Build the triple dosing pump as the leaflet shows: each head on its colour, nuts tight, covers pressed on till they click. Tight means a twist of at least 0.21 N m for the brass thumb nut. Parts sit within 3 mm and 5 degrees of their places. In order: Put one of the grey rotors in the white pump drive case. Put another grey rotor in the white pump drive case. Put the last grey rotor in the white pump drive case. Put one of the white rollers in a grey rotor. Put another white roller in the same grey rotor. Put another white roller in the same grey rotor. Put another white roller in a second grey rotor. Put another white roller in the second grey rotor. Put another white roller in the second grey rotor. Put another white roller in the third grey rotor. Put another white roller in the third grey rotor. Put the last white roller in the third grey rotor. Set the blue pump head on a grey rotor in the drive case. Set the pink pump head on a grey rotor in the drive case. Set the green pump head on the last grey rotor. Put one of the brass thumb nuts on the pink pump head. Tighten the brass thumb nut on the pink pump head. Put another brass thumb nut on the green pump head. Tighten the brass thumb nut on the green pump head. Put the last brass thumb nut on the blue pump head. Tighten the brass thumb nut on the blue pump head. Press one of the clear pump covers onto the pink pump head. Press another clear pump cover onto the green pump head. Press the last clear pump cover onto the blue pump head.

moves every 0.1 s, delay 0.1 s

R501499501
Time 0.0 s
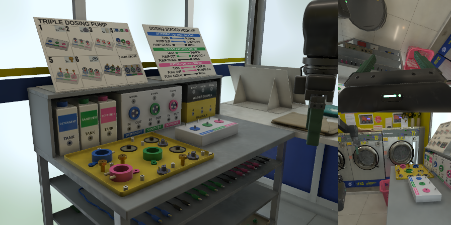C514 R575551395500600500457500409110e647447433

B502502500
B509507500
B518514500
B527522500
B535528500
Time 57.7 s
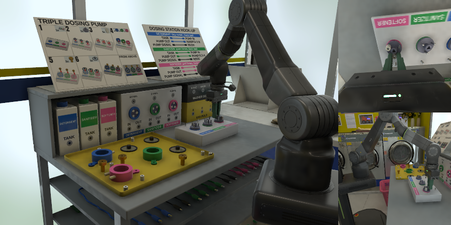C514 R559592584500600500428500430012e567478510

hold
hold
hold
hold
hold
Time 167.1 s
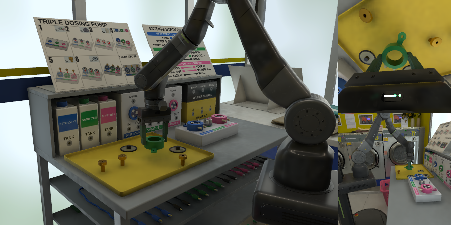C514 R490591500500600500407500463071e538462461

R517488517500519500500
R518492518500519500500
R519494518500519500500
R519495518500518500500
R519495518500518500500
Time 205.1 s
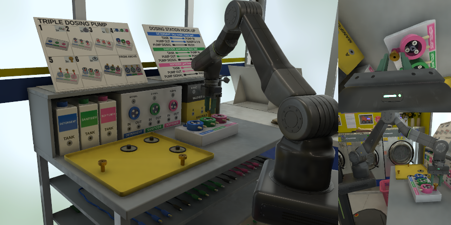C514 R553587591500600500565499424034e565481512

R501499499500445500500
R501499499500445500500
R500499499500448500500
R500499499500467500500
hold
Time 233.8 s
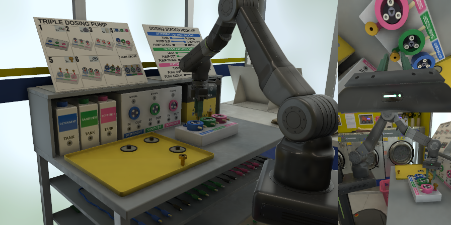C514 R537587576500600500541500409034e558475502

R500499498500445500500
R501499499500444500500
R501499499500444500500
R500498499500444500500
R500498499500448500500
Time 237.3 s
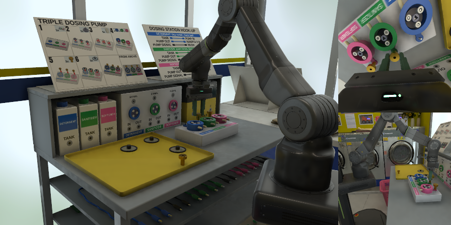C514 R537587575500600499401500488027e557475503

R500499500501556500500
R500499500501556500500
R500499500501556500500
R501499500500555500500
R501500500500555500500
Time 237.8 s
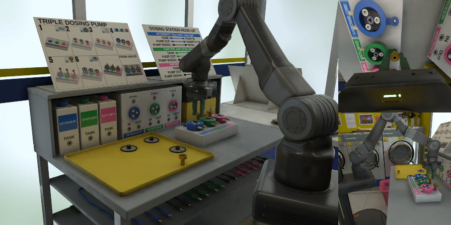C514 R537587575500600500431500573027e557475502

R501500500500556500500
R501500499500556500500
R501500499500556500500
R501500499500556500500
R501500499500556500500
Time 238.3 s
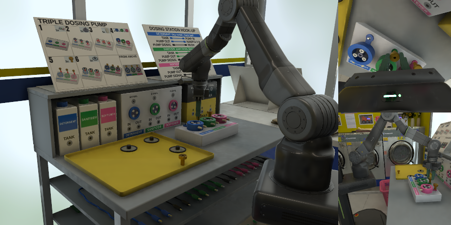C514 R537587576500600500536500593027e558475502

R501500499500552500515
R501500499500533500508
hold
hold
hold
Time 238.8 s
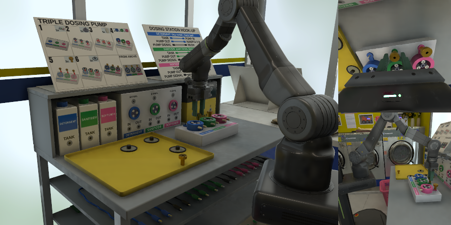C514 R537587576500600500577500564035e557475503

hold
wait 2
R500498499500477500500
R500498499500454500500
R501499498500445500500
R501500498500445500500
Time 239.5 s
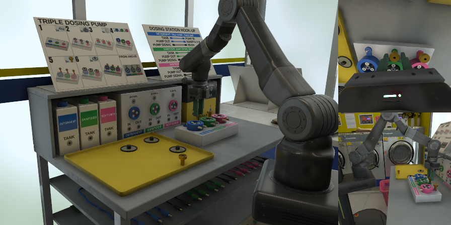C514 R537587576500600500552500586035e557475503

R501499499500445500500
R500499499500444500500
R500499499501444500500
R500499499500445500500
R501498499500445500500
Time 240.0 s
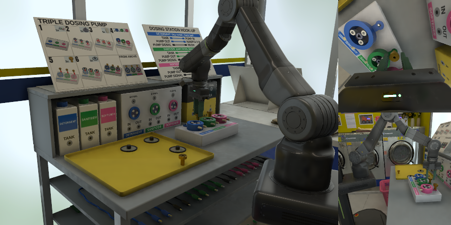C514 R537587576500600500445500583035e557475503

R501499499500444500500
R501499498500444500500
R500499498500444500500
R500499499500445500500
R500499499500445500500
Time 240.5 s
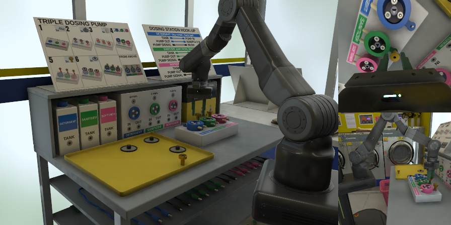C514 R537587576500600500400500506035e557475502

R500499499500444500500
R500498499500444500500
R501498499500445500500
R501499499500445500500
R501499498501444500500
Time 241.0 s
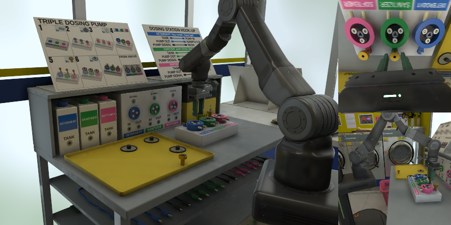C514 R537586576500600500452500412035e557475503

R500499498501444500500
R500499499500444500500
R500499499500445500500
R501499499500445500500
R501499499500444500500
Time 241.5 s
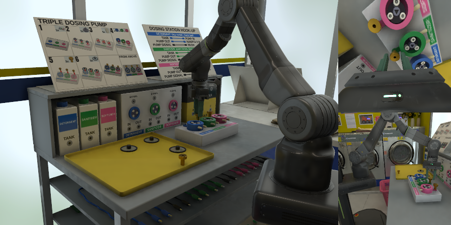C514 R537587576500600500541500409035e557475502

R500499499500444500500
R500499499500445500500
R500498499501445500500
R501499499500448500500
R501499498500467500500
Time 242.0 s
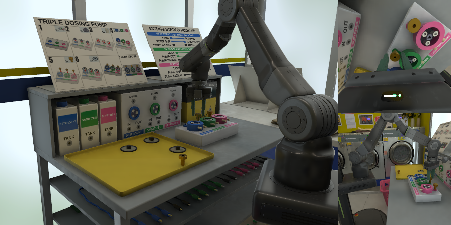C514 R537586576500600500600500498035e557475502

R501499499500488501500
hold
R500499499500500500480
hold
hold
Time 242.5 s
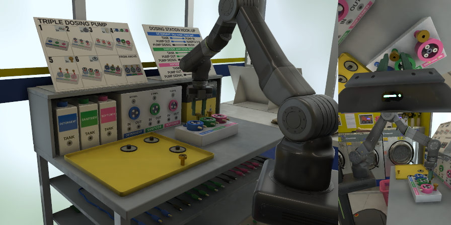C514 R537586576500600500598500518035e558474502

hold
hold
hold
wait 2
R500499499500523500500
R500499499500546500500
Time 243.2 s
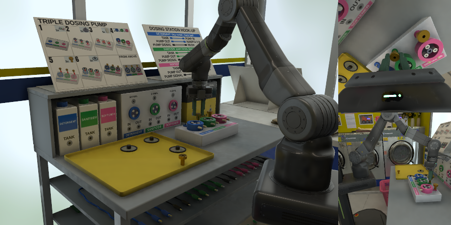C514 R537586576500600500599500514027e557475502

R500499499500555500500
R500499499500555500500
R500499499500555500500
R500499499500556500500
R500499499500556500500
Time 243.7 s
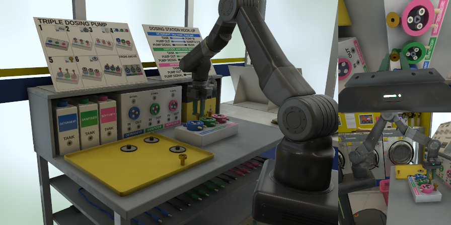C514 R537586576500600500565500424027e558475502

R500499499500556500500
R500499499500556500500
R500499499500556500500
R500499499500555500500
R500499499500555500500
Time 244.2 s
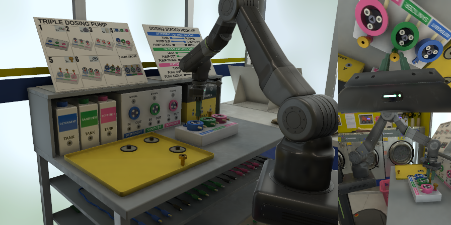C514 R537586576500600500468500405027e558474502

R500499499500556500500
R500499500500556500500
R500499500500556500500
R500499500500556500500
R500499500500555500500
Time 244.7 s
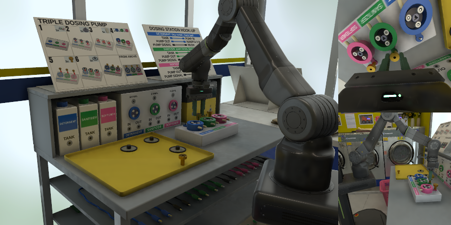C514 R537587575500600500402500479027e557475502

R500499500500555500500
R500499500501556500500
R500499500501556500500
R501499500500556500500
R501499500500556500500
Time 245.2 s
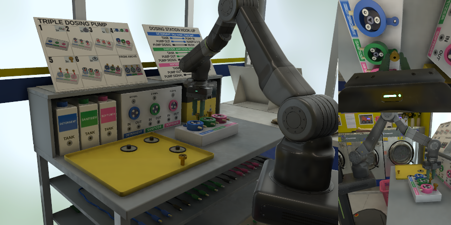C514 R537587575500600500431500572027e557475502

R501499500500556500500
R501499500500555500500
R501499499500555500500
R501499499500556500500
R501499499500556500500
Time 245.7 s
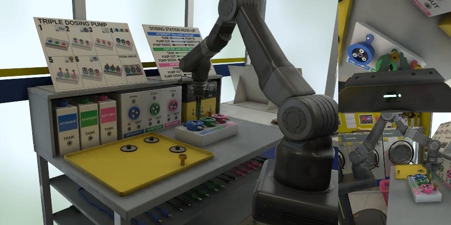C514 R537587576500600500526500596027e558475502

R501499499500552500514
R501499499500533500508
hold
R501499499500502500500
hold
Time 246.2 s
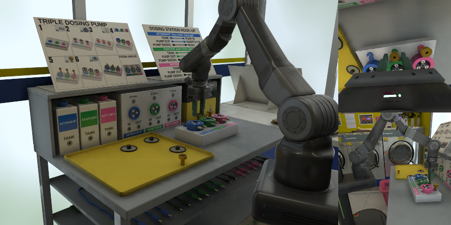C514 R537587576500600500577500564035e558474502

hold
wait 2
R500499498500477500500
R500499498500454500500
R500499499500445500500
R501499499500445500500
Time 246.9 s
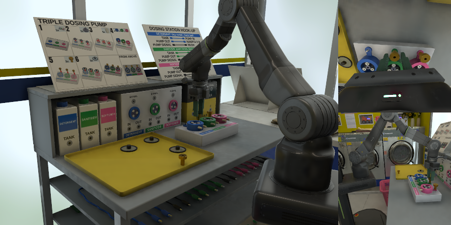C514 R537587576500600500543500590035e557475503

R501499499500444500500
R501499499500444500500
R500499499501444500500
R500499498500445500500
R500499498500445500500
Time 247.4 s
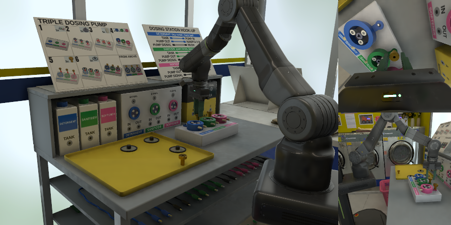C514 R537587576500600500453500588035e557475503

R500499499500444500500
R501499499500444500500
R501499499500444500500
R501499499500445500500
R500499499500445500500
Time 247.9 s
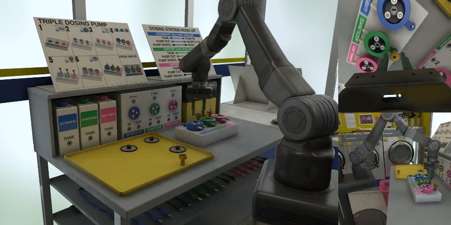C514 R537587576500600500400500495035e557475503

R500499499500444500500
R500499499500444500500
R501499498500445500500
R501499498500445500500
R500499499501444500500
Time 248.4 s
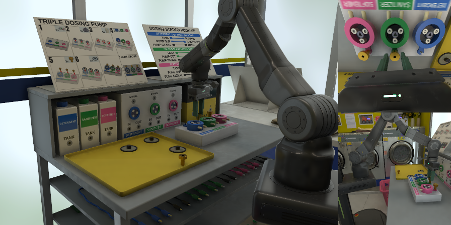C514 R537587576500600500443500418035e557475503

R500499499501444500500
R500499499500444500500
R501499499500445500500
R501499499500445500500
R500499499500444500500
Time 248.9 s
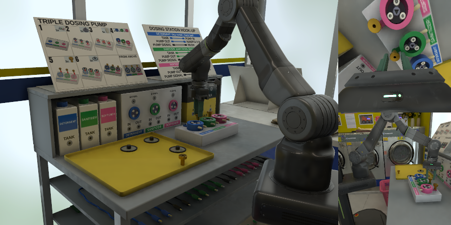C514 R537587576500600500550500413035e557475502

R500499499500444500500
R500499499500444500500
R501499498500445500500
R501499498500448501500
R501499499500467501500
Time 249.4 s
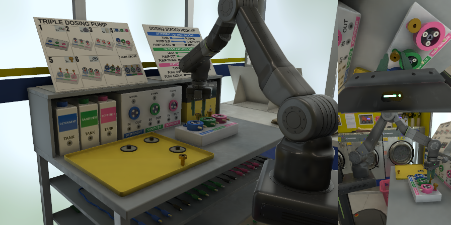C514 R537587576500600500599499488035e557475503

R500499499501488500500
R500499499
R500498499500500500480
hold
hold
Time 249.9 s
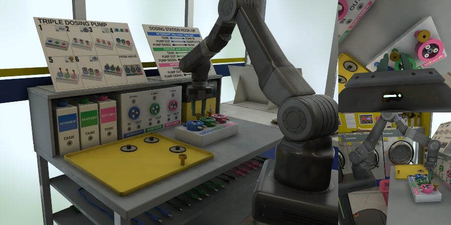C514 R537587576500600500598500518035e557475503

hold
hold
hold
R501500498500523500500
R501500498500546500500
R500500498500555500500
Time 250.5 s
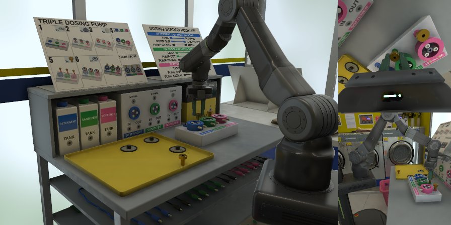C514 R537587576500600500600500506027e557475503

R500500498500556500500
R500500498500556500500
R500500499500555500500
R500500499500555500500
R500500499500556500500
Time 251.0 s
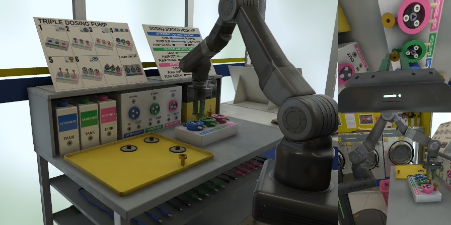C514 R537587576500600500557500418027e558475502

R500500499500556500500
R499500499500556500500
R499500499500556500500
R499500499500555500500
R499500500500555500500
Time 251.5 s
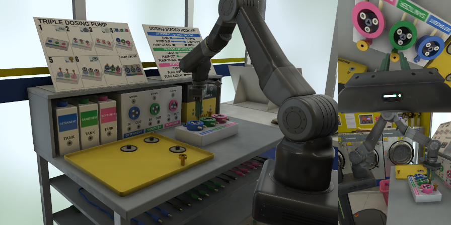C514 R537587576500600500458500409027e557475502

R500500500500556500500
R500500500500556500500
R500500500500556500500
R500500500500556500500
R500500500501556500500
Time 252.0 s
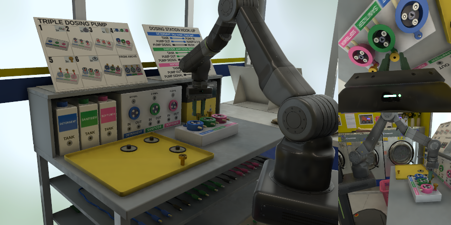C514 R537587575500600499401500489027e557475503

R500500500501555500500
R500500500500555500500
R501500500500556500500
R501500500500556500500
R501500500500556500500
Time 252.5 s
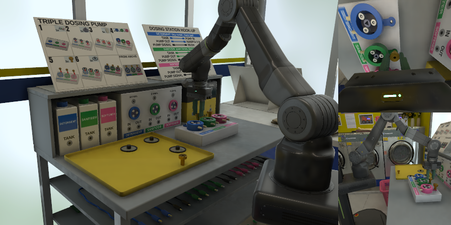C514 R537587575500600499439500579027e557475503

R501500500500556500500
R501500499500555500500
R501500499500555500500
R501500499500556500500
R501500499500552500515
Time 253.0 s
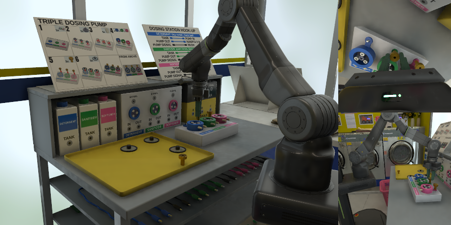C514 R537587576500600500545500589027e557475503

R501500499500533500508
hold
R501500499500502500500
hold
hold
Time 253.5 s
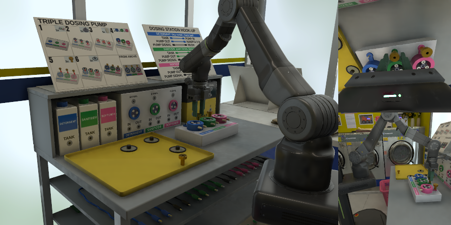C514 R537587576500600500577500564035e557475503

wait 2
R500499499500477500500
R500499498500454500500
R501499498500445500500
R501499499500445500500
R501499499500444500500
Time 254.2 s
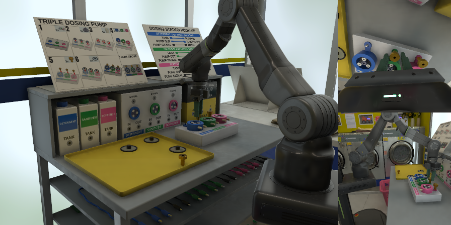C514 R537587576500600500524500597035e557475503

R500499499500444500500
R500498499500445500500
R500499499500445500500
R501499498500444500500
R501499498500444500500
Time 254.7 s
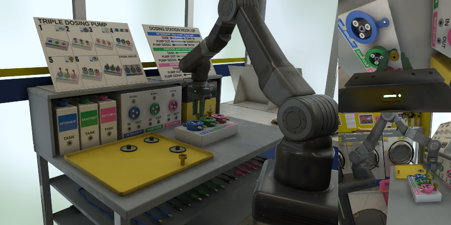C514 R537587576500600500437500577035e557475503

R500498499500444500500
R500499499500444500500
R500499499500445500500
R501499499500445500500
R501499499500444500500
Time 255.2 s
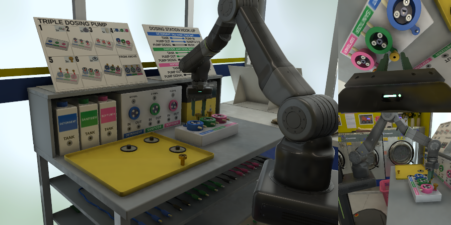C514 R537587576500600500401500486035e557475503

R501499499500444500500
R500499498500445500500
R500499498500445500500
R500499499500444500500
R501499499500444500500
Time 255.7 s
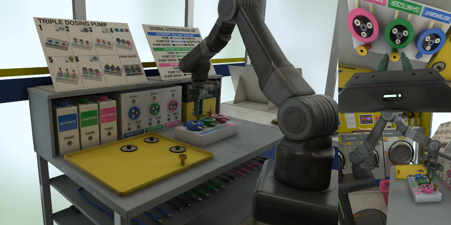C514 R537587576501600500461500408035e557475503

R501499499500444501500
R500498499500445501500
R500498499501445500500
R500499499501444500500
R501499499500444500500
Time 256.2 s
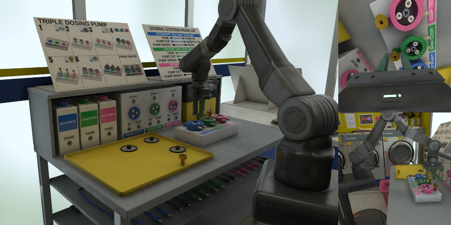C514 R537587576500600500559500419035e557475502

R501499499500445500500
R500499498500445500500
R500499498501448500500
R500499499501467500500
R501499499500488500500
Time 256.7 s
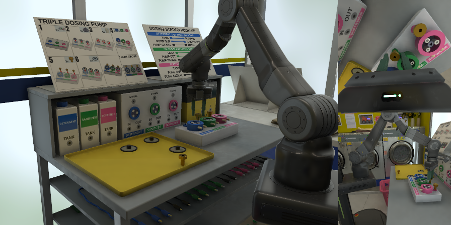C514 R537587576500600500599500513035e557474502

hold
R501499499500500500485
R500499499
hold
hold
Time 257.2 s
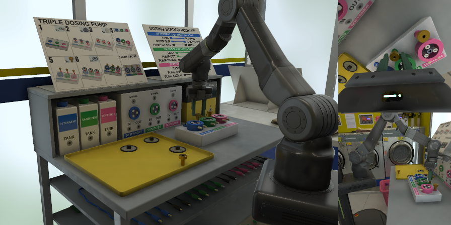C514 R537587576500600500598500518027e557475503

hold
hold
R500499499500500501492
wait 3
R500499499500523500500
R500499499500546500500
R500499499500555500500
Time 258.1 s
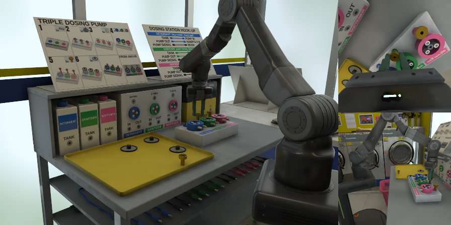C514 R537587576500600500600500495027e557475503

R500499499500555500500
R500499499500555500500
R500499499500556500500
R500499499500556500500
R500499499500555500500
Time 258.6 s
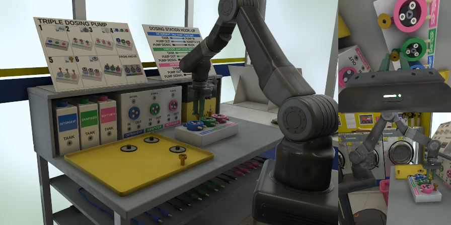C514 R537587576500600500548500413027e557475503

R500499499500555500500
R500499499500556500500
R500499499500556500500
R500499499500556500500
R500499499500556500500
